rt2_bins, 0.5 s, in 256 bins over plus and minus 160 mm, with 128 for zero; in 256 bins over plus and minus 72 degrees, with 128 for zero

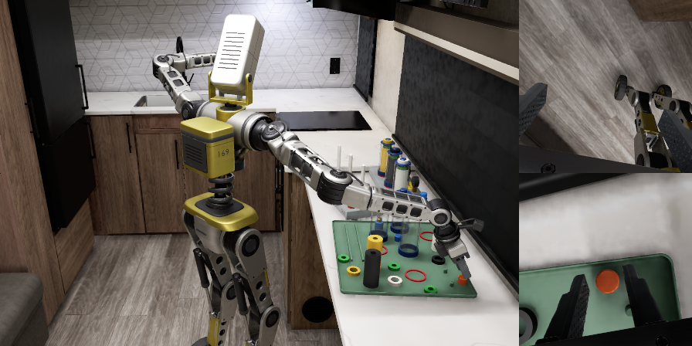R 234 -792 48, 34 -30 -89, -67 -74 0, 35. L 359 395 295, 0 0 -100, 0 -100 0, 110. Base. Camera -1020 -1314 862, 62 69 -38, 74 -67 -1

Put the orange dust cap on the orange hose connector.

0 129 128 109 128 128 128 174 128 128 128 128 128 128 0 128 128 128
